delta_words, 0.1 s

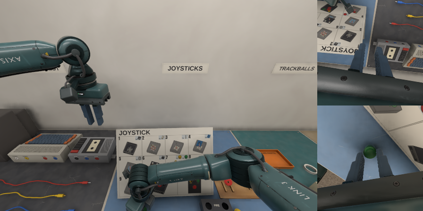R -60 591 214, -1 100 -1, 50 1 87, 25. L -203 249 322, -1 100 0, -100 -1 9, 21. Base. Camera 628, 0 51 86, 100 0 0

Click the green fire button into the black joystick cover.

R down 8 tipaway 0 L right 0 B500500500
